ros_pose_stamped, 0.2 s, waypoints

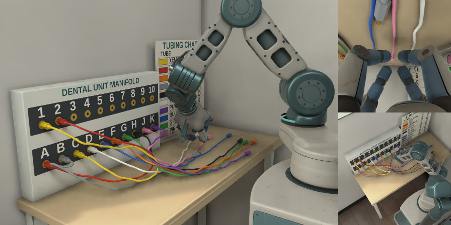R 509 -214 879, 19 -68 -71, 81 -30 50, 24, tips 0 -21 157, 21 0 157, 0 21 157, -21 0 157. Camera -70 745 1212, 58 -79 -23, -81 -59 -1
pose: {position: {x: 0.5087, y: -0.2137, z: 0.8791}, orientation: {x: 0.799, y: 0.463, z: -0.098, w: 0.371}}
gripper: {position: 0.0235}
thumb: {thumb_x: 0.0000, thumb_y: -0.0215, thumb_z: 0.1573}
index: {index_x: 0.0210, index_y: 0.0000, index_z: 0.1574}
middle: {middle_x: 0.0000, middle_y: 0.0211, middle_z: 0.1574}
ring: {ring_x: -0.0213, ring_y: 0.0000, ring_z: 0.1571}

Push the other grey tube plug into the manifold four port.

pose: {position: {x: 0.5079, y: -0.2131, z: 0.8716}, orientation: {x: 0.800, y: 0.462, z: -0.097, w: 0.370}}
gripper: {position: 0.0240}
thumb: {thumb_x: 0.0000, thumb_y: -0.0217, thumb_z: 0.1574}
index: {index_x: 0.0210, index_y: 0.0000, index_z: 0.1571}
middle: {middle_x: 0.0000, middle_y: 0.0214, middle_z: 0.1575}
ring: {ring_x: -0.0216, ring_y: 0.0000, ring_z: 0.1573}
